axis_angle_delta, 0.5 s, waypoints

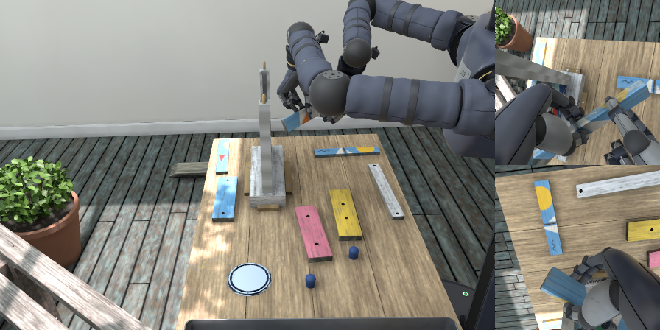R 452 -134 203, 73 -46 -51, -43 27 -86, 32, tips 15 22 124, 24 69 125, 6 70 125, -10 42 56, -22 42 51. L 497 -87 207, -43 25 -87, -74 46 49, 7, tips 15 -34 124, 24 -56 126, 7 -56 125, -10 -40 64, -21 -39 57. Base. Camera 328 1102 779, 24 -81 -53, -97 -25 -5

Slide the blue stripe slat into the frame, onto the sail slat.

right position: -0.3 0.2 0.2; rotation: 0.47 -0.72 -0.51 0.1; gripper: 3.9; thumb: 0.0 -0.4 0.0; index: 0.0 0.4 0.0; middle: 0.0 0.4 0.0; ring: 0.0 0.0 0.0; little: 0.1 -0.1 0.1
left position: 0.0 0.0 0.0; gripper: 0.0; thumb: 0.2 -1.9 -0.7; index: -0.2 1.2 -0.5; middle: -0.1 0.9 -0.4; ring: 0.0 0.0 -0.5; little: 0.0 0.0 -0.3
base: 0.0 0.0 0.0
